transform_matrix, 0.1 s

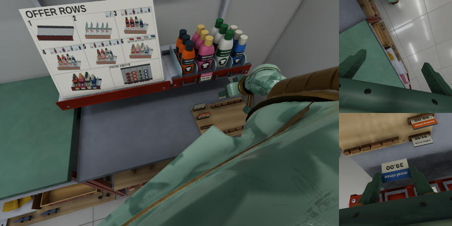R 251 -519 960, 48 -22 -85, 43 90 1, 55. L 324 379 1350, 1 1 -100, -43 90 0, 110. Base. Head -41 56. Camera 91 -46 1455, 42 -36 -83, -66 -75 0
right matrix: -0.764 0.434 0.478 0.251 0.373 0.901 -0.222 -0.519 -0.527 0.008 -0.850 0.960; gripper: 0.055
left matrix: -0.902 -0.431 0.007 0.324 -0.431 0.902 0.005 0.379 -0.009 0.001 -1.000 1.350; gripper: 0.110
base: 0.000 0.000 0.000
head: -0.717 0.986

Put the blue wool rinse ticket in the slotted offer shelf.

right matrix: -0.763 0.436 0.478 0.263 0.372 0.900 -0.227 -0.570 -0.529 0.005 -0.849 0.995; gripper: 0.045
left matrix: -0.902 -0.431 0.007 0.324 -0.431 0.902 0.005 0.379 -0.009 0.002 -1.000 1.350
